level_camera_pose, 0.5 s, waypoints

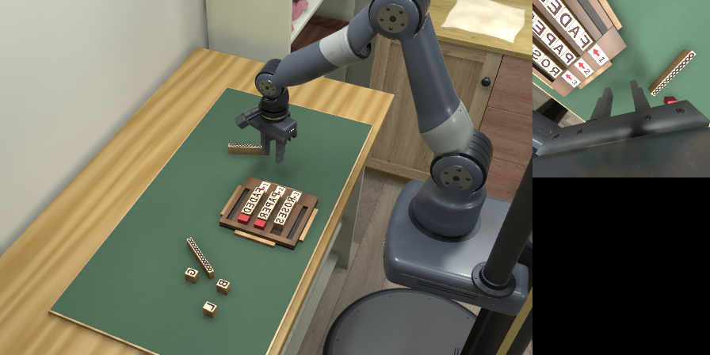R 23 994 1106, 0 100 0, -74 0 68, 35. Base. Camera 1079, 0 70 72, 100 -1 0
R506749526500600500426500568035 B500500500

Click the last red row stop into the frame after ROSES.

R503753561500600500446499584035
